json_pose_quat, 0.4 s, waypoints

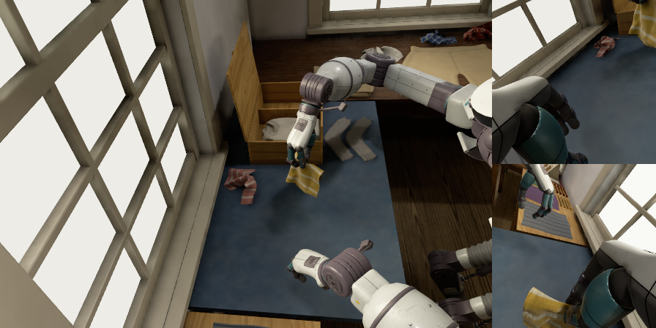R 685 -107 240, 1 4 -100, 53 85 3, 0, tips 20 42 154, 26 61 154, 6 60 154. L 638 273 154, -8 -15 -98, -87 50 0, 40, tips 21 -28 153, 30 -88 155, 6 -88 155. Base. Camera 632 882 1156, 18 -72 -67, -98 -14 -11
{"right": {"position": [0.685, -0.107, 0.240], "rotation": [0.000, -0.273, -0.962, -0.018], "gripper": 0.000, "thumb": [0.020, 0.042, 0.154], "index": [0.026, 0.061, 0.154], "middle": [0.006, 0.060, 0.154]}, "left": {"position": [0.638, 0.273, 0.154], "rotation": [0.075, 0.498, -0.863, 0.044], "gripper": 0.040, "thumb": [0.021, -0.028, 0.153], "index": [0.030, -0.088, 0.155], "middle": [0.006, -0.088, 0.155]}, "base": [0.000, 0.000, 0.000]}

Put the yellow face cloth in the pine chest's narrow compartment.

{"right": {"position": [0.713, -0.251, 0.284], "rotation": [-0.009, -0.406, -0.914, -0.027], "thumb": [0.024, 0.072, 0.142], "index": [0.029, 0.044, 0.147], "middle": [0.007, 0.052, 0.150]}, "left": {"rotation": [0.074, 0.498, -0.863, 0.044], "thumb": [0.021, -0.027, 0.153], "middle": [0.006, -0.088, 0.154]}}
